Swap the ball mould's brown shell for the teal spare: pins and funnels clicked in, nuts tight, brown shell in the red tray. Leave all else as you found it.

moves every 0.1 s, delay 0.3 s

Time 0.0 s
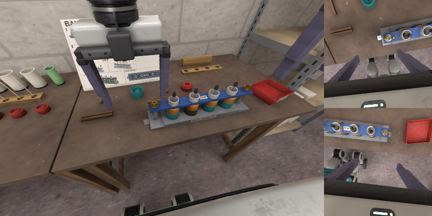C548 R584537308500600500598500519128e621490247 L483553302500600500598500519128e414499274

hold
B500500498
B500500492
B500500483
B500500474
L501500500 B500500467
R501500499 B500500459
B500500452
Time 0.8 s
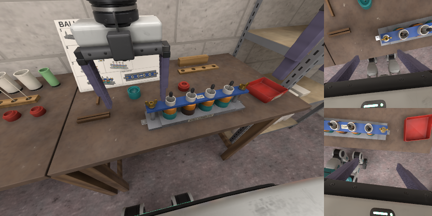C548 R584537308500600500598500519128e621490248 L483553302500600500598500519128e413499273

B500500445
B500500439
B500500434
B500500429
L501500500 B500500425
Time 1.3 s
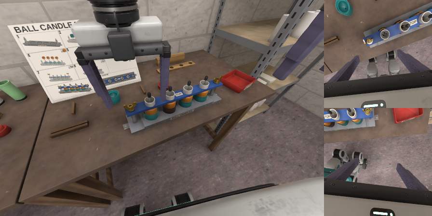C548 R584537308500600500598500519128e621491249 L483553302500600500598500519128e412499272

R501500500 B500500422
B500500420
B500500419
B500500419
B500500419
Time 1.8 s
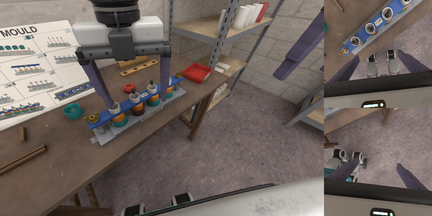C548 R584537308500600500598500519128e621491250 L483553302500600500598500519128e412499272

B500500420
B500500422
B500500425
B500500428
B500500433
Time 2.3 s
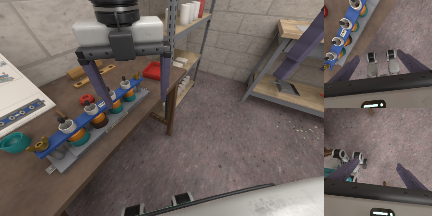C548 R584537308500600500598500519128e622491247 L483553302500600500598500519128e414499275

B500500439
L499500500 B500500445
R499500500 B500500451
B500500458
B500500466
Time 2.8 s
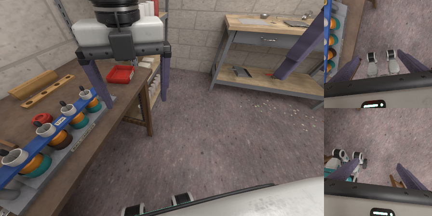C548 R584537308500600500598500519128e621491249 L483553302500600500598500519128e413499273

B500500474
B500500483
R499500501 L499500500 B500500491
hold
hold
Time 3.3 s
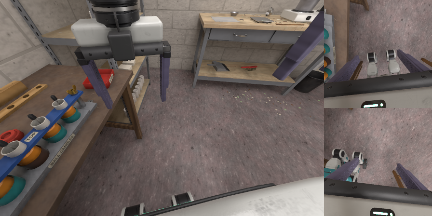C548 R584537308500600500598500519128e621491247 L483553302500600500598500519128e413499274

hold
hold
R500500500500500500460 L492501496500499500500
R500500500500500500460 L482501491
R500500500500500500460 L471501485500498500500
R500500500500500500460 L463502481500497500460
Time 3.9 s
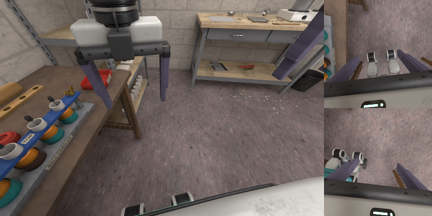C548 R584537308500600500598500519128e621490247 L483553302500600500598500519128e414499274

R500500500500500500460 L458503479500496500460
R499500500500500500472 L457503478499496500460
R500500500 L459503479499497500500e465507471
L462502480499497501460
L471501485499497501460
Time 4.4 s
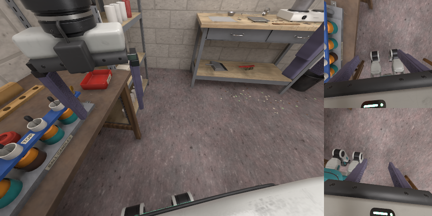C548 R584537308500600500598500519061e621491247 L466554293500600501597499523128e397502266

L481501490499498501477
R500500500 L491501495
hold
hold
hold
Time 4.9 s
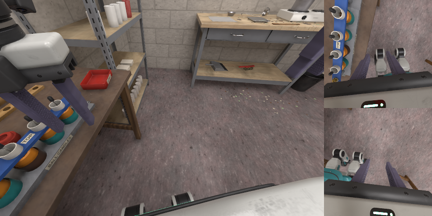C548 R584537308500600500598500519054e622491247 L449555284500600501596499529054e382505253

hold
R501500500
R503501499500502501500
R505503499501503502500
R506504499501504503500e507508493 L500500500
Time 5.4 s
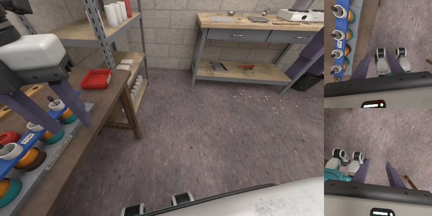C548 R584536308500600500598500519054e621490247 L448555284500600500596500529054e382506253

R507506498501504505500e508510492
R508507498501505506500e509513491
R508509498500505506500e510516492
R507510498500506507500e511518493
R506512498500506508500e512521493
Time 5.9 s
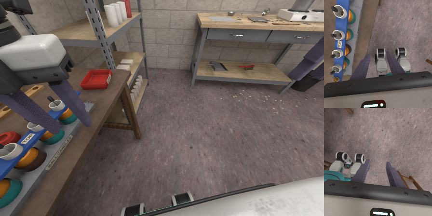C548 R587539307494600502599506512054e625494244 L448555284500600500596500529054e382506253

R503514499500505508500e512524494
R500516500500504509500e511527496
R496517501500504509500e510529499
R492518502499503509500e508528503
R487518504499501510500e507530507
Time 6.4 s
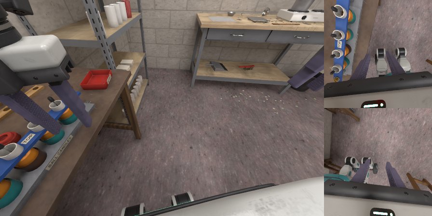C548 R589545306479598503598521502054e631506240 L448556284500600500596500529054e382506253

R482517506499500510500e505530512
R477515506499498509500e503529516
R473514506498497508500e501527520
R470512507498496507500e499524525
R470511509498495505500e495522530
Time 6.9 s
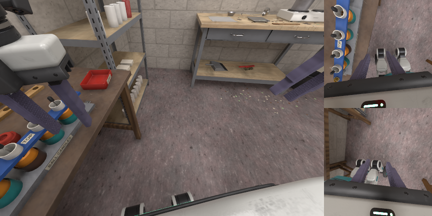C548 R583555309461592503592539499054e635522243 L448555284500600500596500529054e382506253

R470509510498494503500e491518534 Le500500500
R469507510497493501500e489512537
R468504509498492498500e485505537 Le501499500
R469503508499492496500e484499536
R471499507500493494500e482494534 Le499499499
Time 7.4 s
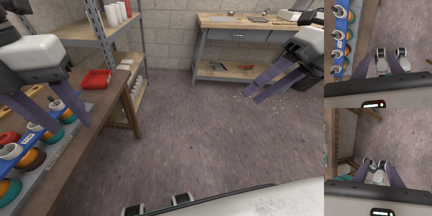C548 R566561313453588495588548506054e633535257 L448555284500600500596500529054e382506253

R473499506501493493500e481488531 Le499499498
R476498506502494491500e481484527
R480496506503495490500e480481525
R483495505504495490500e481480521
R486495505504496490500e482478517
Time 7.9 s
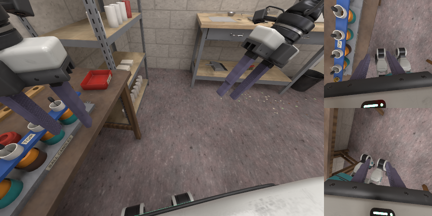C548 R550562317464592487591538518054e624534277 L448556284500600500596500529054e382505252

R489495505504497490500e483476513
R492494505504498490500e483477511
R494494504505499490500e485479508
R496494504505499492500e487482506
R498495504504500493500e490486504
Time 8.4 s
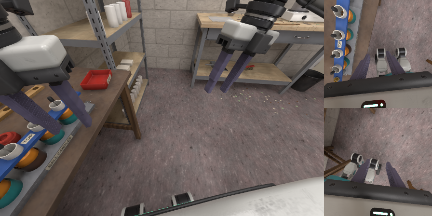C548 R542559320484598492595518527054e613522288 L448556284500600500596500529054e382505252

R499496504503500494500e492487502
R499497503502500496500e493489501
R500497502502500497500
hold
hold
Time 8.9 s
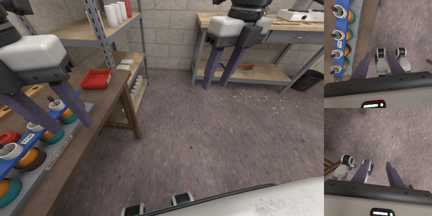C548 R541556322498600499596502529054e607512291 L448555284500600500596500529054e382505252

hold
B503500500
B513500500
B527500500
B541500500
B551500500
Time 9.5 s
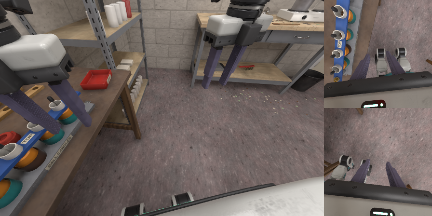C548 R541555323500600500596500529054e605511292 L448555284500600500596500529054e382505253

B557500501
B558500501
B554500500
B546500500
B535500500
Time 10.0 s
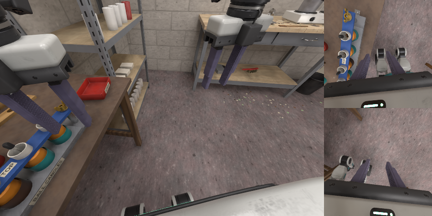C548 R541555323500600500596500529054e605511291 L448555284500600500596500529054e382505252

B521500500
B507500501
R500499498 B500500506
B498500514
B499500522
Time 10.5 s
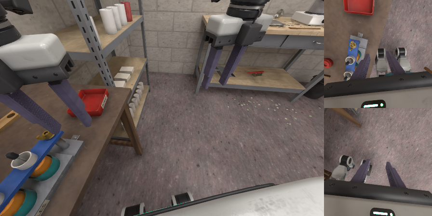C548 R541555323500600500596500529054e605510291 L448555284500600500596500529054e382505252

R499500501 B500500531
L499500500 B501500539
B501500547
B501500553
B500500560
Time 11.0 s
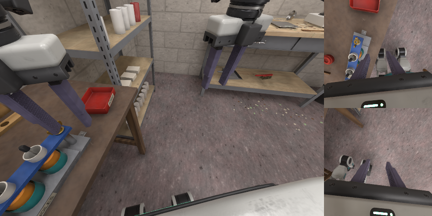C548 R541555323500600500596500529054e605511291 L448555284500600500596500529054e382505252

R499500500 B500500565
B500500570
B500500574
L500500499 B500500578
B500500580
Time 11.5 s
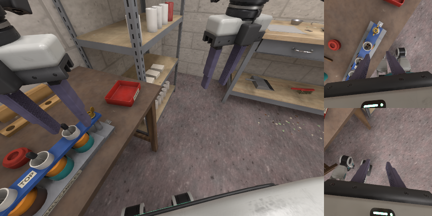C548 R541555323500600500596500529054e605510292 L448555284500600500596500529054e382505252

B500500581
B500500582
B500500581
L499500500 B500500580
B500500578
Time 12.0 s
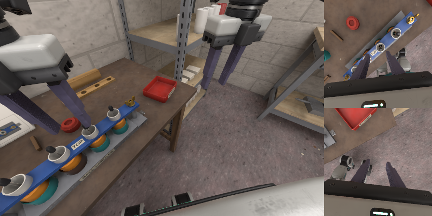C548 R540555323500600500596500529054e605510292 L448555284500600500596500529054e382505252

L500500500 B500500574
B500500570
B500500565
B500500560
B500500553
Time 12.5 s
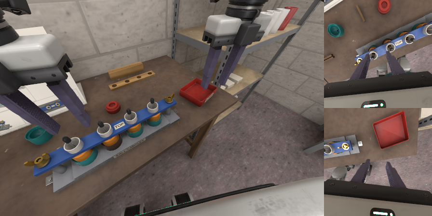C548 R540555323500600500596500529054e605510292 L448555284500600500596500529054e382505252

B500500546
R501500500 B500500539
B500500531
L501500501 B500500522
B500500514
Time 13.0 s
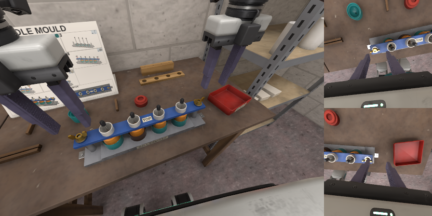C548 R540555323500600500596500529054e605510292 L448555284500600500596500529054e382505252

R501500500
hold
hold
hold
hold
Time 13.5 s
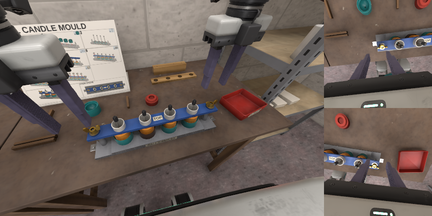C548 R541555323500600500596500529054e605511291 L448555284500600500596500529054e382505252

R502506497 L501506499500501500500
R504514494500501500500 L503514498
R505521494 L503521497500502500500
R504524495 L502524498500502500500
R502521497 L501521499
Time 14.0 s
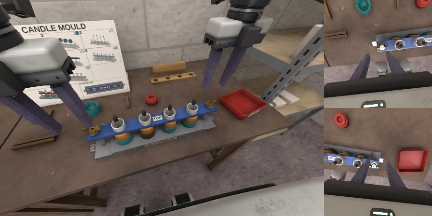C548 R541557322500600500596500528054e606511291 L448557284500600500596500528054e382505253

R500515499 L500515500
R500508499 L500507500
hold
R500500500
hold
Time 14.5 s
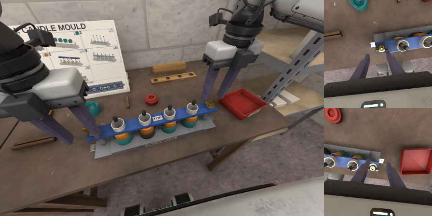C548 R543567320500600500596500528054e610516290 L449567283500600500596500526054e381510254

L500500500500501500500
R500500496500501500500 L500500504
R501500492 L500500509500501500500
R501500489500501500500 L499500512500501500500
R502500486500502500500 L498500514500501500500
R505500480499501500500 L495500519501501500500
R510500480499502500500 L491500520501502500500
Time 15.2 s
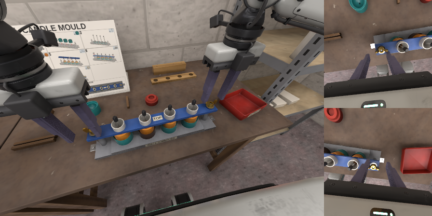C548 R543568318500600501596500526054e611517289 L449567285500600500597500525054e381511255

R517500485499503500500 L484500515500503500500
R522500493500503500500e516502482 L478500508500503500500
R521500505500503500500e511502487 L479500495500503500500
R516500517499503499500 L484500483501503501500
R506500527499503499500 L494501474500503501500
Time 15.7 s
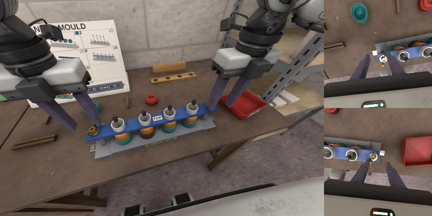C548 R547568310500600500597500523054e616518284 L445567293500600500598500521055e381512256

R495500529500503499500 L504501471500503500500e495497488
R485500523501503500500 L514500476499504500500e501493498
R479500511501503500500 L520499487499504500500
R479500497501504500500 L522500503499503500500
R482500485500504500500 L520500515499503500500
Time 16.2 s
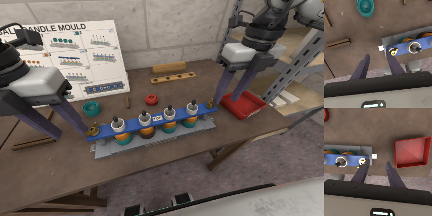C548 R552568320500600500599500517054e614518286 L440568283500600501599500515054e376513247

R490500474500503501500 L511500525500503499500
R499500470500503501500 L500500531500503499500
R511500472500503500500 L489500528501503499500
R519500481499503500500 L482500518500504500500
R522500496499503500500 L478500504500503500500
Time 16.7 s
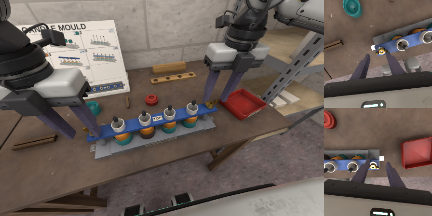C548 R544568314500600501599500510054e613517287 L448568289500600500600500509054e382512257

R521500510499503500500 L479500491501503500500
R515500521499503499500e502499497 L485500479501503501500
R505500528500503499500 L495500472500503501500e490498482
R493500528501504500500 L506500472499504501500
R484500520500504500500 L515500478499504500500
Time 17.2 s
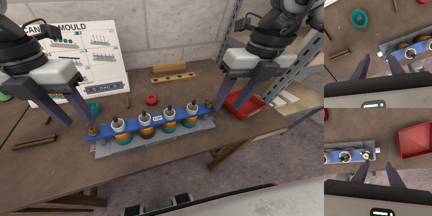C548 R552568310500600501600500505054e619519281 L440568294501600500600499504055e378515252

R480500507500503500500 L521500493500503500500
R478500494501503500500 L523501506499503500500
R483500481501504500500 L518500519499504499500
R491500472500503501500 L510500529500504499500
R502500469500503501500 L498500531501503500500
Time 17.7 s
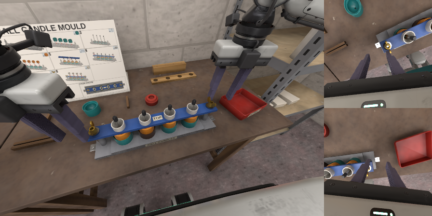C548 R548567320500600499600500499053e613516287 L443567283499600501600501498054e377512250

R512500474500503500500 L488500525500503500500
R519500487499503500500 L481500513500503500500
R522500500499503500500 L478500500501503500500
R520500514499503499500 L480500487501502500500e484502479
R514500524499503499500 L486500476500503500500e485501478
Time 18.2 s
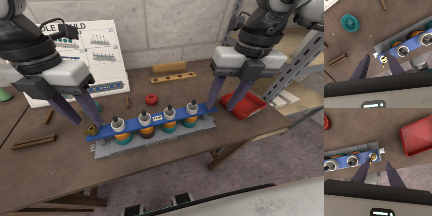C548 R546567308500600501600500493054e615516284 L446567295500600499600500491055e383513258

R503501528500503500500 L497500472500504501500e490499484
R492501527501504500500 L508500473500504501500
R482500516501504499500 L517500484500503500500
R478500503501503499500e485491513 L522501497499503500500
R479500489501503500500e491491506 L522500511499504500500
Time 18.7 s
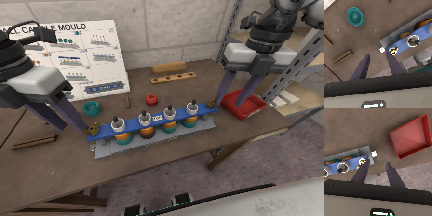C548 R553568315500600500599500487054e618519282 L438567288500600501599500485054e376515249

R483500477500504501500 L518500522499504499500
R493500471500503501500 L508500529500503499500
R503500471500503500500 L497500530500503499500
R514500479499503500500 L487500521500503500500
R520500490499503500500 L480500510501503500500
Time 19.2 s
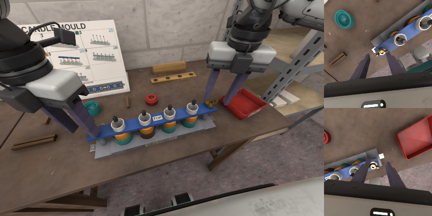C548 R544567314501600500598500480054e612515287 L448567289499600500598501479054e382512256

R523500505499503500500 L477500496501502500500
R520499518499503500500 L479500482501503500500
R511500526500503500500 L488500474501503501500e486500479
R501500528500504499500 L498500471500504501500e492497485
R490500522500504499500 L510500478499504501500
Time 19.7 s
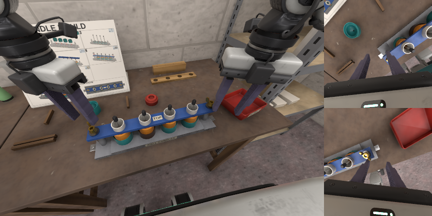C548 R550568307500600500597500475054e619518281 L441567297501600500596499474055e380515256

R481500512501503500500 L518500488499503500500
R481500502501503500500e490492509 L519500498499503500500
R484500495 L517500504
R485500496 L516501504
R485500498 L515501501
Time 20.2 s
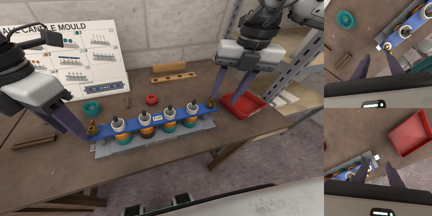C548 R549567318500600500595499469053e615517285 L442567286500600501595501468054e377514251

R488500496500501501500 L512500504
R492500491500500501460 L508500508500501500460
R496500493500500500460 L504500507500501500460
R499500497500500500460 L501500504500500500460
R500500499500500500460 L500500501500500499460
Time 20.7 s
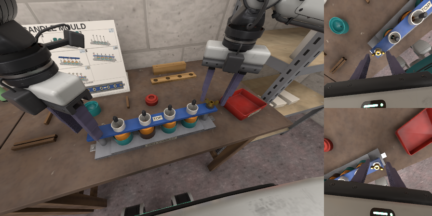C548 R541568316501600500594499467054e610515289 L450568287500600500594500466054e383512257

R499500499500500501490 L501500501501500499490
R499500499500500501490 L501500501501500499490
R499500499500500500490 L501500501500500499490
hold
hold
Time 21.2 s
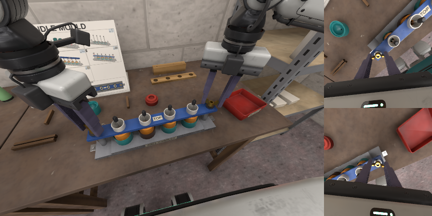C548 R541568314501600500594500467040e610514289 L451568289499600500594501466040e384512259

hold
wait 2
R499500499499477501500 L501499501501477500500
R499500499499455501500e501503501 L501499501501455500500e500490495
R500499499500446500500 L501499501501446500500
R500499499500445500500 L500499501500445500500
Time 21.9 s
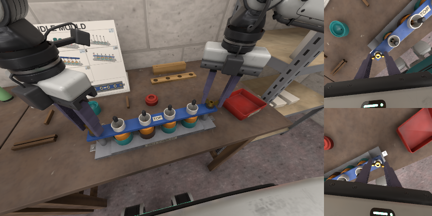C548 R541568314501600501596499471040e610514289 L451568289499600500595500470040e384512259

R500499499500445500500 L500499501500446500500e501488494
R500499500500449500500 L500498500501450500500
R501498500500469500500 L500497500501468500500
R501497500e500497499 L500497500
R500497500500499500500 L500498500
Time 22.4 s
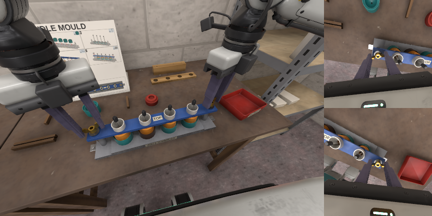C548 R540567314500600501576500565040e610517290 L451567289499600499577501563040e384507257

R500499500
hold
hold
R500492501 L499494502500498500500
R502485504500501500500 L498489507500496500500
R505487512500502500500 L494494520500493500500
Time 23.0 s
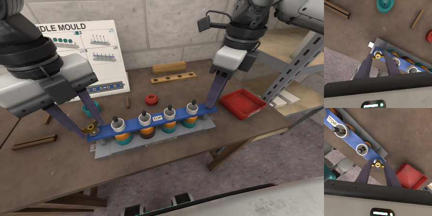C548 R540566314500600500563500577040e610517290 L451566289500600500564500577040e384505256

R508496521500503499500 L491505532500489500500
R510509531500504499500 L489520538500485500500
R513521537500505500500 L489532538501483500500
R513531537501506500500 L492540531501483500500e504514512
R512537533501506500500 L494544522501485501500e503514510
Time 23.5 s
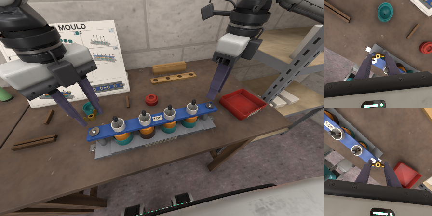C548 R543562321500600500566500575040e609516291 L448566299500600499553501585040e386505258

R510539526501505500500 L497538512501488501500e501513507
R508539520501505500500 L499528505501491500500e499511504
R504531512501504500500 L500517501501495499500e498507501
R502522505501503500500 L500511500500498499518
R500514501 L500506500500499500500
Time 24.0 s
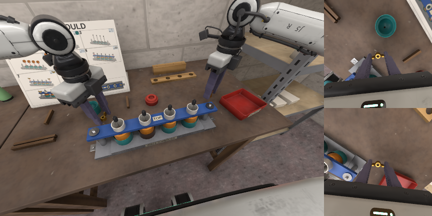C548 R549581338500600499573500568040e608523293 L445586312499600499528501596040e388513264

R500509500501500500518 L500503500
R500506500
R500503500
hold
hold
